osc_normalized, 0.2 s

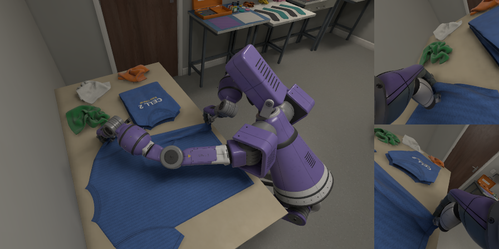R 390 71 862, 6 -2 -100, 94 -35 6, 0, tips 14 45 121, 19 59 125, 5 58 124, -12 54 122. L 712 480 819, 2 1 -100, -99 -12 -2, 5, tips 17 -44 119, 21 -60 123, 4 -68 123, -13 -68 121. Base. Camera -39 762 1697, 44 -53 -73, -76 -65 2

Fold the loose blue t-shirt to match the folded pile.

[0.000, 0.000, 0.000, 0.000, 0.000, 0.000, 1.00, 0.000, 0.000, 0.000, 0.000, 0.000, 0.000, 0.000, 0.000, 0.000, 0.000, 0.000, 0.000, 0.000, 0.000, 0.000, 0.000, 0.000, 0.000, 0.61, -0.007, 0.076, 0.022, 0.001, -0.051, 0.019, 0.000, -0.015, 0.011, 0.000, -0.020, 0.000, 0.000, 0.000, 0.000]
